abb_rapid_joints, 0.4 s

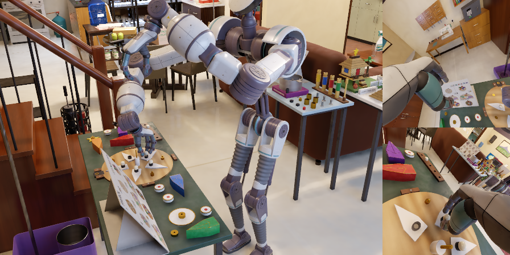R joints 80 44 -94 94 94 -101 -144, 539 -254 850, 1 1 -100, -96 -27 -2, 22, tips 22 37 153, 30 79 154, 5 79 154. L joints 100 26 -58 103 58 -108 62, 694 7 1370, -1 0 -100, -100 0 1, 50, tips 22 -23 153, 30 -93 155, 6 -93 154. Torso joints 547. Camera 1435 1262 1819, -56 -70 -43, -77 64 -3
T_ROB_R: MoveAbsJ [79.9,44.0,-94.1,93.7,94.1,-101.2,-144.4], vmax, fine, tool0;
T_ROB_R: g_MoveTo 22.3;
T_ROB_R: Set_thumb [21.8,36.5,152.8];
T_ROB_R: Set_index [29.9,79.1,154.2];
T_ROB_R: Set_middle [5.4,79.4,154.4];
T_ROB_L: MoveAbsJ [99.9,25.6,-58.0,102.7,57.9,-107.7,62.2], vmax, fine, tool0;
T_ROB_L: g_MoveTo 50.1;
T_ROB_L: Set_thumb [21.6,-22.8,153.0];
T_ROB_L: Set_index [29.6,-93.2,154.7];
T_ROB_L: Set_middle [6.1,-93.3,154.3];
Set_torso [547.1];

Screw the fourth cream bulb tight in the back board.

T_ROB_R: MoveAbsJ [81.5,42.3,-97.2,95.8,88.3,-104.6,-154.1], vmax, fine, tool0;
T_ROB_R: Set_thumb [21.6,37.4,152.8];
T_ROB_R: Set_middle [5.4,79.8,154.4];
T_ROB_L: MoveAbsJ [99.8,25.6,-58.1,102.7,57.9,-107.7,62.2], vmax, fine, tool0;
T_ROB_L: g_MoveTo 50.7;
T_ROB_L: Set_thumb [21.6,-22.3,153.6];
T_ROB_L: Set_index [29.6,-94.1,154.8];
T_ROB_L: Set_middle [6.0,-93.2,154.9];
